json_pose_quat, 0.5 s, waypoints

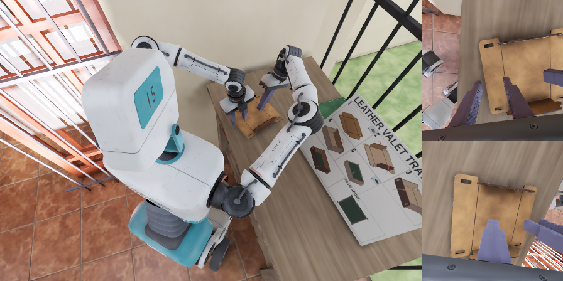R 518 -132 42, -35 21 -91, -79 46 41, 0. L 417 -73 42, 9 -5 -100, 86 -50 10, 44. Base. Camera -119 -296 896, 40 29 -87, 47 -88 -7
{"right": {"position": [0.518, -0.132, 0.042], "rotation": [0.103, 0.488, -0.848, -0.181], "gripper": 0.000}, "left": {"position": [0.417, -0.073, 0.042], "rotation": [0.043, 0.866, 0.497, 0.025], "gripper": 0.044}, "base": [0.000, 0.000, 0.000]}

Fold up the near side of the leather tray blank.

{"right": {"position": [0.516, -0.133, 0.025]}, "left": {"position": [0.419, -0.074, 0.022]}}
